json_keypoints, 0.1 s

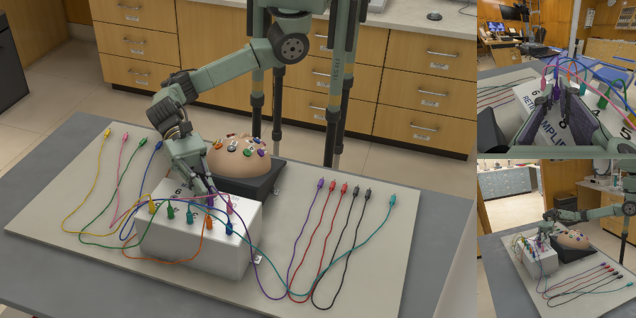R 904 33 156, 65 73 -22, 75 -66 4, 11. Base. Camera 1649 409 896, -73 -30 -62, -37 93 -2
{"arm": {"points": [826.2, -54.4, 181.6, 893.0, 42.9, 155.0, 916.0, 22.6, 156.2]}, "base": [0.0, 0.0, 0.000]}

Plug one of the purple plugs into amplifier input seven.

{"arm": {"points": [828.9, -51.4, 167.9, 898.1, 42.4, 137.3, 913.4, 29.1, 138.0]}, "base": [-0.1, 0.0, 0.000]}
